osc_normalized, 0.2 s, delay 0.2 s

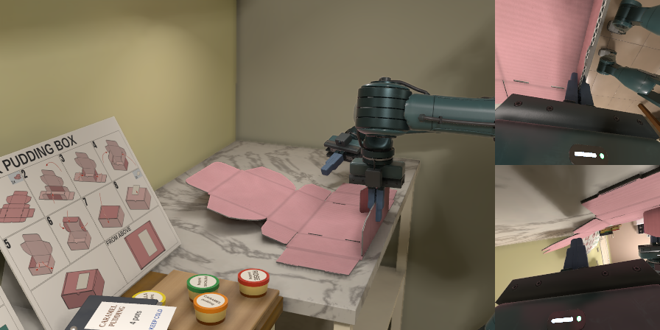R 566 -239 49, 34 84 -42, -93 38 0, 0. L 384 45 49, -4 0 -100, -100 3 4, 2. Base. Camera 189 1359 549, 34 -90 -29, -93 -36 1

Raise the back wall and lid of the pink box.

[0.228, 0.074, -0.061, -0.025, 0.007, -0.105, 0.99, 0.000, 0.000, 0.000, 0.000, 0.000, 0.000, 1.00, 0.000, 0.000, 0.000]
